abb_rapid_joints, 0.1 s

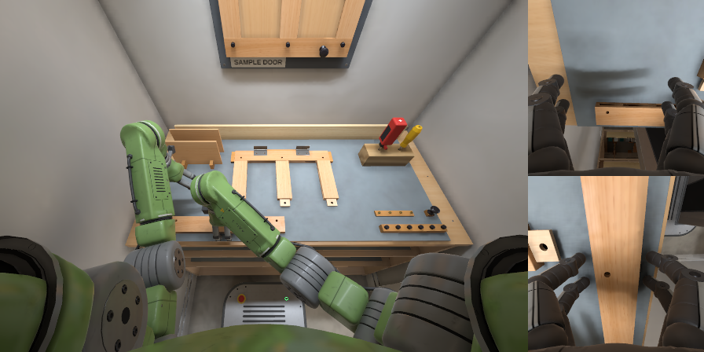R joints -51 -9 60 58 125 141 -4, 352 135 28, 0 0 -100, -100 0 0, 75, tips 18 -46 146, 18 46 146, -18 46 147, -18 -46 147. L joints 15 -27 90 50 117 151 -168, 453 300 103, 0 0 -100, 0 -100 0, 126, tips 18 74 147, 18 -74 147, -18 -74 147, -18 74 147. Torso joints 721. Base. Head 0 56. Camera 103 1 706, 56 0 -83, 0 -100 0
T_ROB_R: MoveAbsJ [-50.8,-8.6,59.7,58.3,125.4,140.8,-3.6], vmax, fine, tool0;
T_ROB_R: g_MoveTo 75.3;
T_ROB_R: Set_thumb [18.4,-45.7,146.4];
T_ROB_R: Set_index [18.4,45.7,146.2];
T_ROB_R: Set_middle [-18.4,45.8,146.6];
T_ROB_R: Set_ring [-18.4,-45.9,146.5];
T_ROB_L: MoveAbsJ [15.2,-26.7,90.3,50.3,117.4,150.8,-167.6], vmax, fine, tool0;
T_ROB_L: g_MoveTo 126.1;
T_ROB_L: Set_thumb [18.4,73.9,146.6];
T_ROB_L: Set_index [18.4,-74.1,146.5];
T_ROB_L: Set_middle [-18.4,-74.1,146.5];
T_ROB_L: Set_ring [-18.4,74.2,146.8];
Set_torso [720.8];
Set_base [0.0,0.0,0.0];
Set_head [-0.1,56.0];

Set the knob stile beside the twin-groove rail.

T_ROB_R: g_MoveTo 64.8;
T_ROB_R: Set_thumb [18.4,-40.5,146.4];
T_ROB_R: Set_index [18.4,39.7,146.2];
T_ROB_R: Set_middle [-18.4,40.6,146.6];
T_ROB_R: Set_ring [-18.4,-40.7,146.5];
T_ROB_L: Set_thumb [18.4,74.0,146.6];
T_ROB_L: Set_ring [-18.4,74.1,146.8];
